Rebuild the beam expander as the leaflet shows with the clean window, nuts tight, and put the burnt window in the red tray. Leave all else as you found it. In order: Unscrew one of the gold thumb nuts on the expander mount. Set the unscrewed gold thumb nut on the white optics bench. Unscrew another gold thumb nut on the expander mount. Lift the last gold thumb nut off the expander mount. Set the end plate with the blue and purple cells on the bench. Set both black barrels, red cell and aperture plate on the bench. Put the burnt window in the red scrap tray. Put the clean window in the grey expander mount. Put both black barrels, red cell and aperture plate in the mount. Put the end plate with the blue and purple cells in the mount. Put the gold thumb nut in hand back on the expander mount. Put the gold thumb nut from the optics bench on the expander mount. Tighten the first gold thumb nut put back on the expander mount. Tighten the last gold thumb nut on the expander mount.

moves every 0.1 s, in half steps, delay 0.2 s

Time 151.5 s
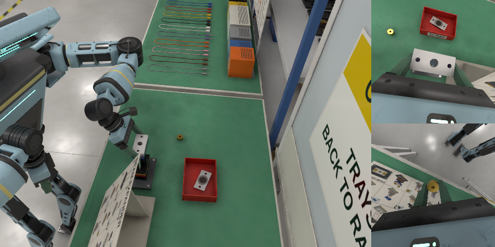C545 R402707384500600500442500581027e374664313 L470720436561579495492500400092e453668514

L503502499
hold
L502500501
hold
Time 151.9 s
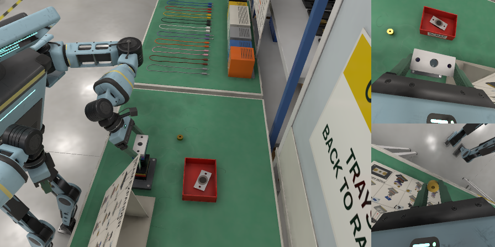C545 R402707384500600500442500581027e374664313 L470720436561579495492500400092e453669514

L503498499
L504500500
L505500499
hold
L503502499
hold
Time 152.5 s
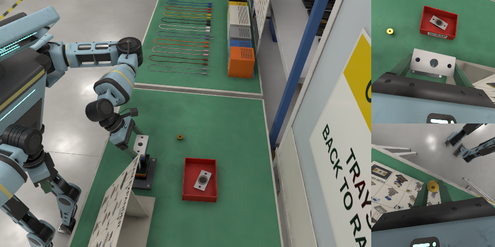C545 R402707384500600500442500581027e374664313 L470720436560580495492500400092e453669514

hold
hold
L502500501
L500504500
L499508502
